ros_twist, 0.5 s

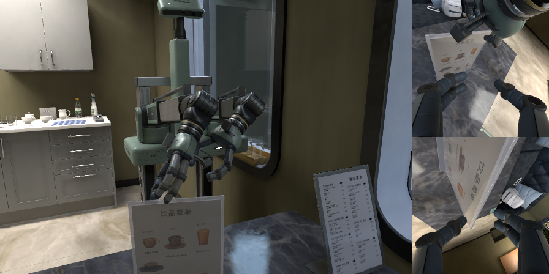R 808 -346 314, 34 -58 -74, 93 9 36, 48, tips 0 -33 145, 12 32 147, -12 32 146. L 708 -203 322, 17 -75 -64, -75 -52 40, 48, tips 0 33 145, 12 -32 146, -12 -32 146. Camera 1380 -482 557, -90 39 -20, 40 92 -1

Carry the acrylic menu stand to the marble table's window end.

right_twist: {linear: {x: -0.009, y: -0.026, z: -0.018}, angular: {x: -0.04, y: -0.02, z: -0.02}}
right_gripper: {position: 0.037}
right_thumb: {thumb_x: 0.000, thumb_y: 0.012, thumb_z: -0.001}
right_index: {index_x: 0.000, index_y: -0.011, index_z: -0.001}
right_middle: {middle_x: 0.000, middle_y: -0.011, middle_z: -0.001}
left_twist: {linear: {x: -0.008, y: -0.002, z: 0.008}, angular: {x: -0.03, y: 0.03, z: -0.02}}
left_gripper: {position: 0.049}
left_thumb: {thumb_x: 0.000, thumb_y: 0.000, thumb_z: 0.000}
left_index: {index_x: 0.000, index_y: 0.000, index_z: 0.000}
left_middle: {middle_x: 0.000, middle_y: 0.000, middle_z: 0.000}
